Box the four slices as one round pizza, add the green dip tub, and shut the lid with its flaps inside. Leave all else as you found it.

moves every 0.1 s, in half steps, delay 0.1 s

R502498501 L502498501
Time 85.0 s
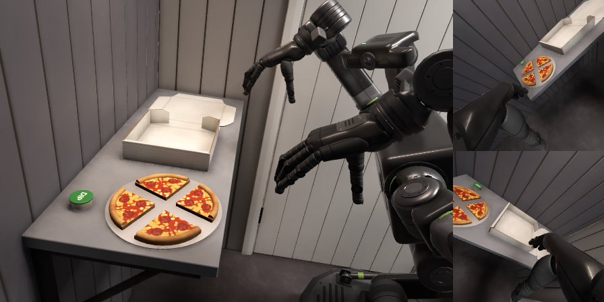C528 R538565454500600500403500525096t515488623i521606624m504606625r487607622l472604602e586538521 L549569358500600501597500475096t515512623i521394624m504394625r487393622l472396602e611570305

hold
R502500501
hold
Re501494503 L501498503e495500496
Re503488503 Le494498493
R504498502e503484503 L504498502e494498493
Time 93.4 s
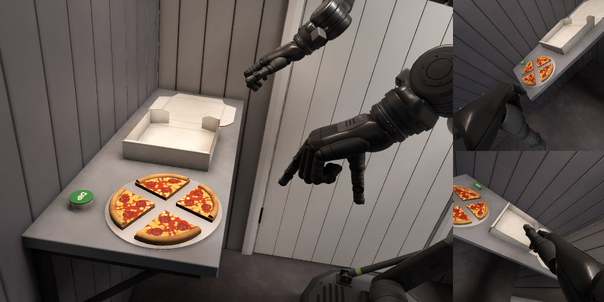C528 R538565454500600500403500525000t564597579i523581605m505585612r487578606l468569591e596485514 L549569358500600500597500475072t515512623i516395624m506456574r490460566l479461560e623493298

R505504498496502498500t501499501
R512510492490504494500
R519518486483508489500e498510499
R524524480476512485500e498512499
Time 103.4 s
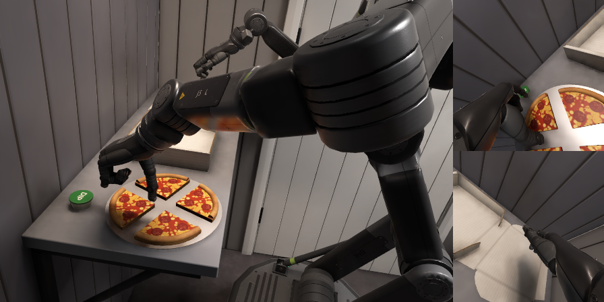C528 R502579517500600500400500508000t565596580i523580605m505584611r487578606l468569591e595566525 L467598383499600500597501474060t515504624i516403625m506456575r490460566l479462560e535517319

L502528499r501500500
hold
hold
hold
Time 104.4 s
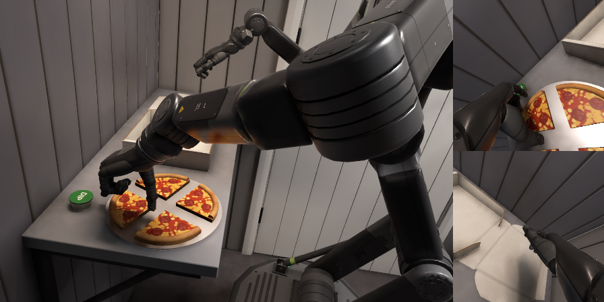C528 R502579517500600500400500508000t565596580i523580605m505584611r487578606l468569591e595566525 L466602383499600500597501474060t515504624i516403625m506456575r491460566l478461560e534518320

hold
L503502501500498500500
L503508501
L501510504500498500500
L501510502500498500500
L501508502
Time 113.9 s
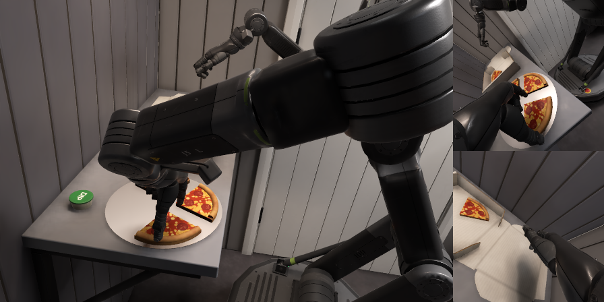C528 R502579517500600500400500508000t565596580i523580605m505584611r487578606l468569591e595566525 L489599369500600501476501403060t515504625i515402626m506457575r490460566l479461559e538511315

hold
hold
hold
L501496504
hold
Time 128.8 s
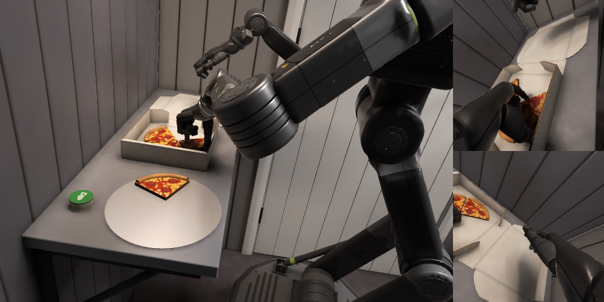C528 R502580518500600500400500508000t565596580i523580605m505584611r487578606l468569591e595566525 L494605456499600501566501425047t516496624i515411625m506457569r490458561l478460555e519543360

Lt499503500i500497500
Lt499507500i500494500m500500501r500500501l500500501
Lt499508500m500500503r500500502l500500502
Lt499508500m500500504
Lm500500504r500500502l500500502
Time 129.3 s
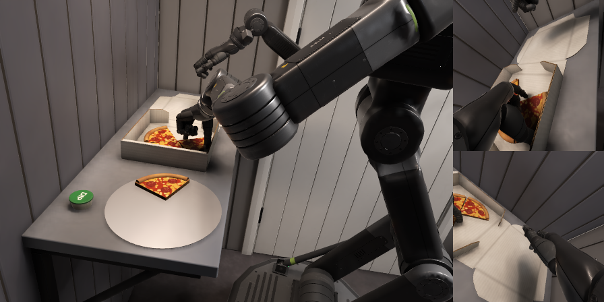C528 R502580518500600500400500508000t565596580i523580605m505584611r487578606l468569591e595566525 L494606456499600501566501425059t515504625i515405625m506457571r490459563l478460557e519543359

L501498497t500503499r500500502
L502486499t500501499m500500502r500501503l501501503
L502468499t501500500i500502500m500500501l501501502e488484496
L499440498t500496501i500504501m500500498r500501499l501501500e482472491
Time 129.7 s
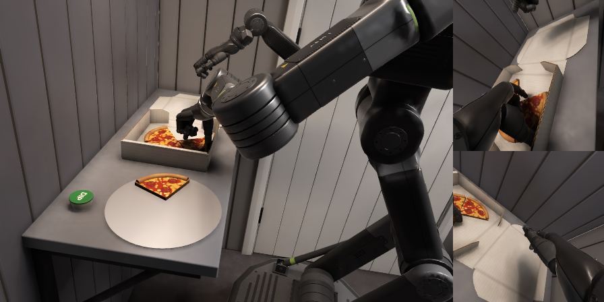C528 R502580518500600500400500508000t565596580i523580605m505584611r487578606l468569591e595566525 L494603456499600501566501425060t515506624i515405625m506457574r490459566l479461559e519541359

L498422488500498500500m500500497r500500498l500500498e481464483
L486432454500496500500i500501500m500500498e491460455
L473456416500496500500t500501500i500497500m500500501r500500501l500500501e504456420
L461480382500496500500t500502499i500494499m500500503r500500502e521452395
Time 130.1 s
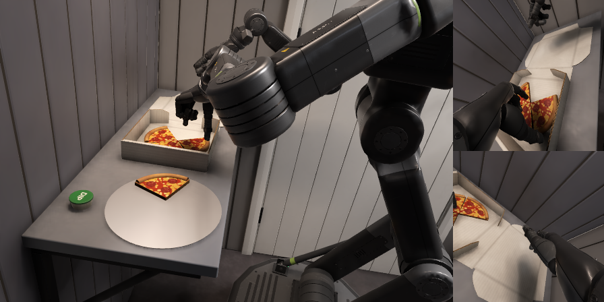C528 R502580518500600500400500508000t565596580i523580605m505584611r487578606l468569591e595566525 L492591447499600501568502426055t515502625i515407626m506457572r490460564l478461558e517534350

L456488367500494500500e533446387
L453496358500494500500e542442390
L454498361500494500500e546440401
L461506380
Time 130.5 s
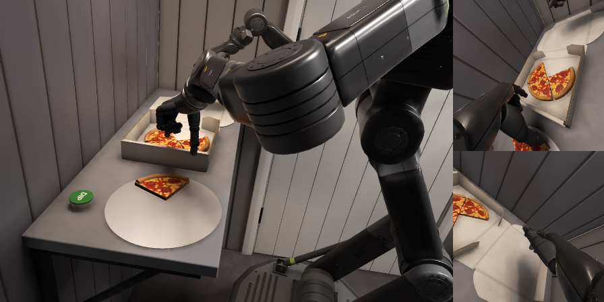C528 R502579517500600500400500508000t565596580i523580605m505584611r487578606l468569591e595566525 L484590419498600501570502429060t515504624i515402625m506457574r490460566l478461559e527522329

L468518403500496500500
L482540443
L494552477
L499540498
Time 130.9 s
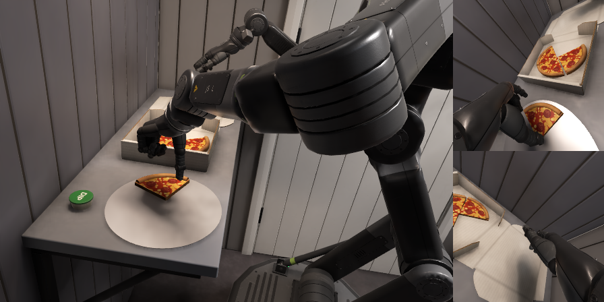C528 R503579517500600500400500509000t565596580i523580605m505584611r487578606l468569591e596566525 L481597405499600502572502430060t515504624i515402625m506457575r490460566l478461559e532519323

hold
hold
hold
hold
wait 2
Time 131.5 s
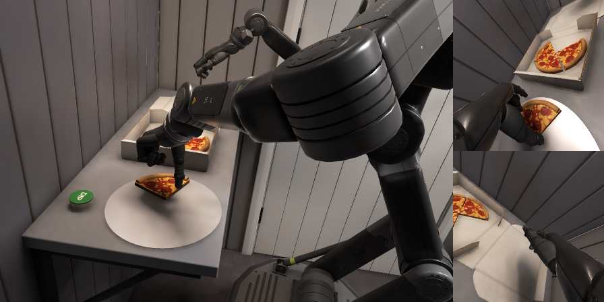C528 R502579517500600500400500508000t565596580i523580605m505584611r487578606l468569591e596566525 L480599405498600501572502430060t515504624i515402625m506457575r490460566l478461559e532520323

L501498504
hold
hold
hold
L503518501
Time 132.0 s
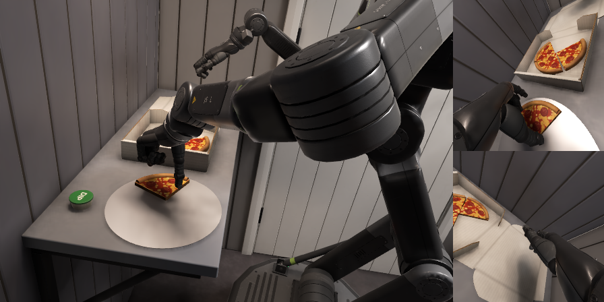C528 R502579517500600500400500508000t565596580i523580605m505584611r487578606l468569591e596566525 L480599405498600501572502430060t515504624i515402625m506457575r490460566l478461559e532521323

L503536501
L503540501
L502524499t500497500i500503500
L503510501t500491500i500509500
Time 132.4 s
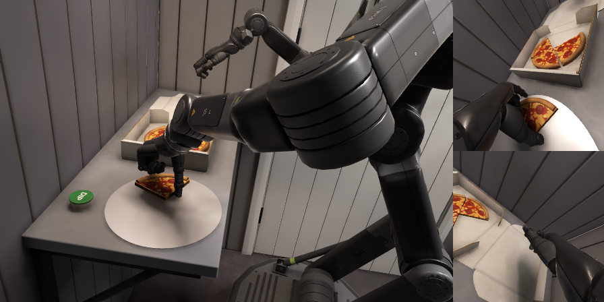C528 R502579517500600500400500508000t565596580i523580605m505584611r487578606l468569591e596566525 L481605406499600501572502430059t515503624i515403625m506457575r490460566l478461559e532524325

Lt500488500i500512500
Lt500487500i500511500
Lt500495501i500503501m500500499
Lt501495501i501503501m500500497r500500498l501500498
L500498500r500500497
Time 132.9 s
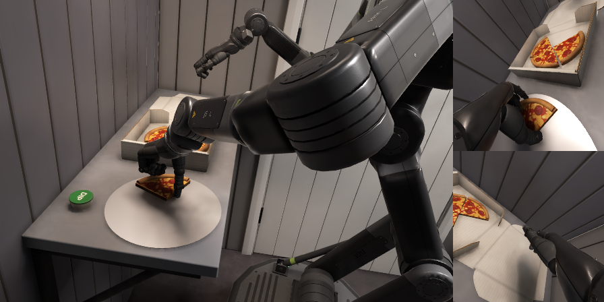C528 R503579517500600500400500508000t565596580i523580605m505584611r487578606l468569591e596566525 L481606406499600501572502430050t514499624i515411626m506457574r490460566l478461559e532524325

L500486500t501494500i501505500m500500497l501500497
L500468500500502500500i500505500m500500497r500500497
L501436502500508500500
L503416509500514500500m500500498r500499498l500499499
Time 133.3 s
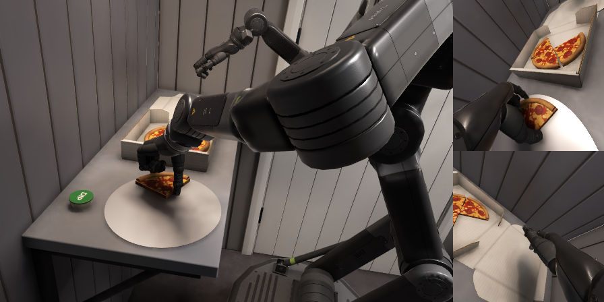C528 R502580517500600500400500508000t565596580i523580605m505584611r487578606l468569591e596566525 L481602406499600501571502430049t515498624i515411626m506457570r490460562l479461556e532521324

L504420530500518500500
L510442558500522500500e468482524
L513468593500526500500
L513486618500528500500
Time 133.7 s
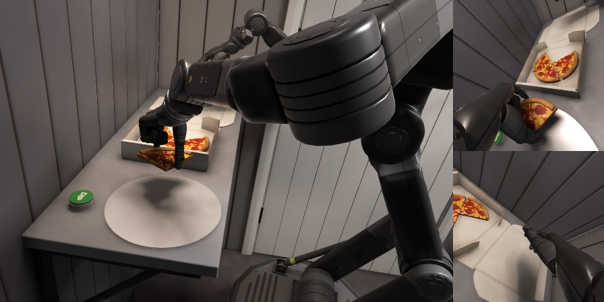C528 R503579517500600500400500508000t565596580i523580605m505584611r487578606l468569591e595566525 L481588413499600501561502421048t515497624i515411626m506457569r490459561l479460555e526517327

L516496632500530500500
L518496636500530500500
L518496631500530500500
L517496629500530500500e457512612
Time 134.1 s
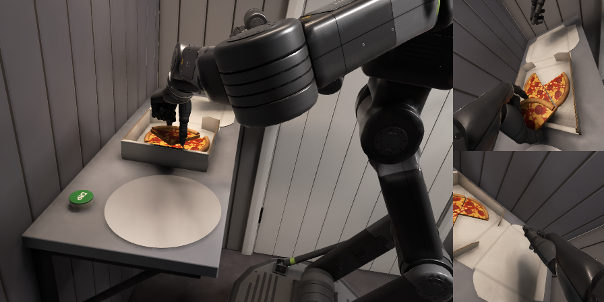C528 R502580517500600500400500509000t565596580i523580605m505584611r487578606l468569591e595566525 L483587440499600501543501410048t515497624i515412626m506457569r490459561l479460555e513523347

L518496631501530502500e462506617
L517496628501528502500e471504618
L515502603500520500500t499495501i500505500l500500499
L512508576502512499500
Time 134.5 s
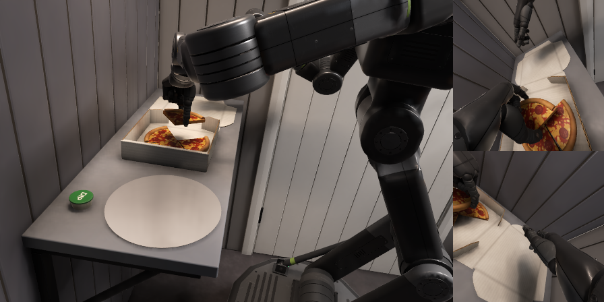C528 R502580518500600500400500508000t565596580i523580605m505584611r487578606l468569591e595566525 L484587467499600501523501403048t515497624i515412626m506457569r490459561l479460555e506524370

L508516552
L506518536503502501500
L505512520
hold
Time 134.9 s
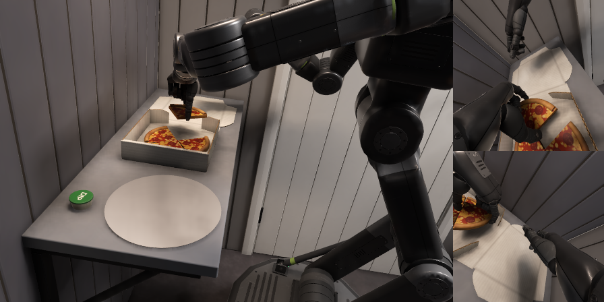C528 R502580518500600500400500508000t565596580i523580605m505584611r487578606l468569591e595566525 L485590477499600501519501402047t514496625i515412626m506457569r490459561l478460555e506527378

hold
hold
hold
hold
L501498496
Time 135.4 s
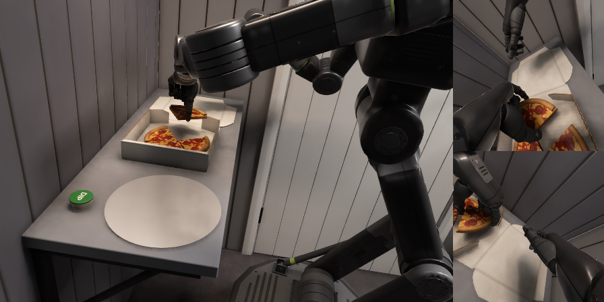C528 R502580518500600500400500508000t565596580i523580605m505584611r487578606l468569591e595566525 L485591478499600502520502402047t514496625i515413626m506457569r490459561l478460555e506527378

hold
L501496496
L501496497
hold
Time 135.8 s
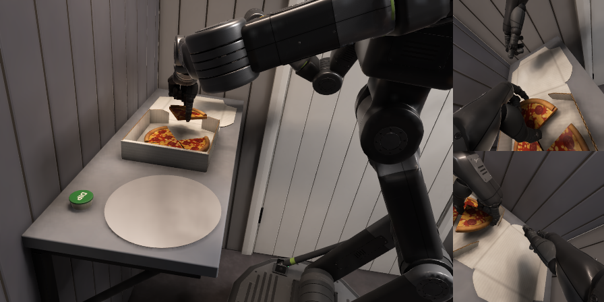C528 R502580518500600500400500508000t565596580i523580605m505584611r487578606l468569591e595566525 L485591477499600502520502402046t514496625i515413626m506457569r490459561l478460555e506527378

hold
L500526500
L500554500
L502566499
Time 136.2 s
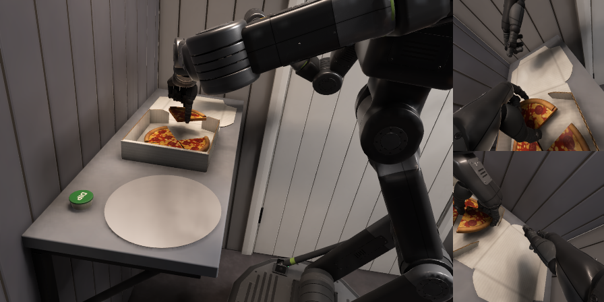C528 R502580518500600500400500508000t565596580i523580605m505584611r487578606l468569591e595566525 L484596477499600501520502402046t514496625i515413626m506457569r490459561l478460555e507530379

L502554499
L502540499
L501524497t501497500i500503500
L501510497t500499500i500501500e500500506
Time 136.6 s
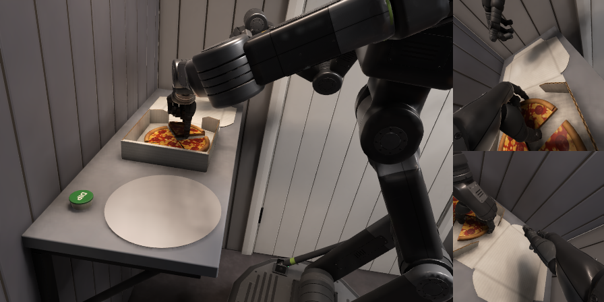C528 R502580518500600500400500508000t565596580i523580605m505584611r487578606l468569591e595566525 L484605477499600502520502402046t514496625i515413626m506457569r490459561l478460555e509534381

Lt500501500i500499500
L501502497500498500500t500501500i500498500
Lt500502500i500498500
Lt500503500i500497500
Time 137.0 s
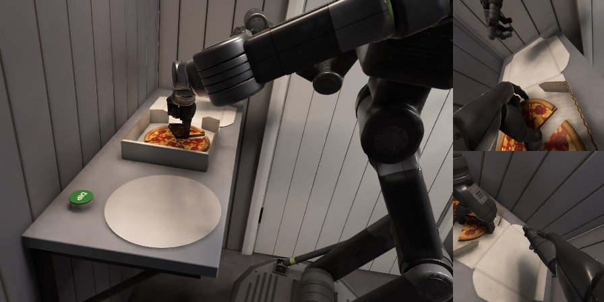C528 R502580518500600500400500509000t565596580i523580605m505584611r487578606l468569591e595566525 L484605478499600501520501402048t514497625i515411625m506457569r490459561l478460555e509533382

Lt500506500i500494500m500500501r500500501l500500501
Lt501508500i500494500m500500503r500500502l500500502
Lt501509499m500500504r500501503
Lt501507499m500500504r500501503l500500502
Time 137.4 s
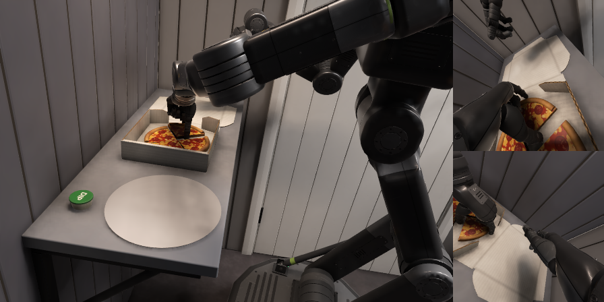C528 R502580518500600500400500508000t565596580i523580605m505584611r487578606l468569591e595566525 L484606478499600501520501402058t515504625i515405626m506457571r490459562l478460556e509533382

L501500497498500501500t501505499r500501503
L502496499491500499500r500500502l500500502
L501492502485500499500t500499500i500501500m500500501r500500502l501501502
L501492504480500498500t499494501i500505501m500500499r500500499l501501501
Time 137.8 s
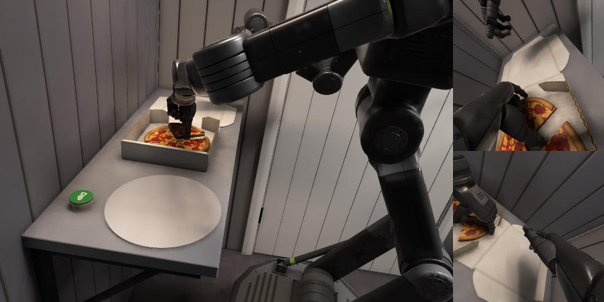C528 R502580518500600500400500508000t565596580i523580605m505584611r487578606l468569591e595566525 L484605477500600496520496402062t515507624i515404625m506457574r490460565l478460558e508532384

L501492504480500496500m500500497r500500497l501500498
L501492504478500497500t500495501
L500492500480500496500m500500497r500500497l500500498
L501496491487500498500m500500497r500499498l500500498
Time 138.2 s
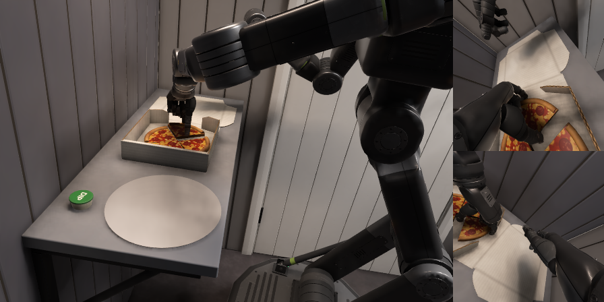C528 R502580518500600500400500509000t565596580i523580605m505584611r487578606l468569591e595566525 L484603478503598483520482404055t515501625i514405626m506457571r490460563l479460557e507529391

L504500482493500498500t500499500
L504500475r500499499l500499499
L504502475
L504502475
